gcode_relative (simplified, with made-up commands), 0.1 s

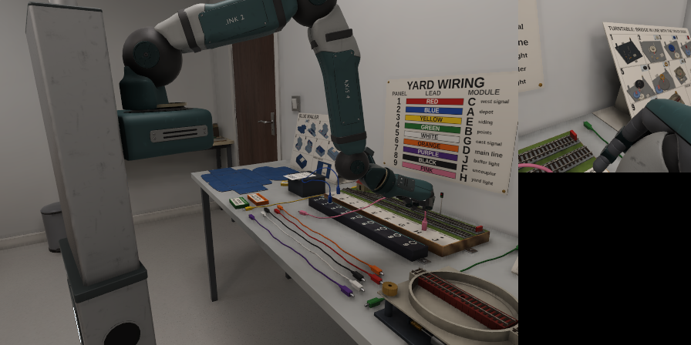R 601 -286 116, 64 15 -75, 35 -93 12, 3, tips 17 34 124, 16 59 125, 7 44 65. Base. Camera -174 -684 417, 56 79 -24, 81 -59 -4

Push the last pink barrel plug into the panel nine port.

G91 G1 X-7.0 Y18.7 Z13.9 A-1.1 B1.2 C2.4 S4.7
M100 (thumb) -1.1 -0.7 0.0
M100 (middle) 0.0 -1.3 2.5
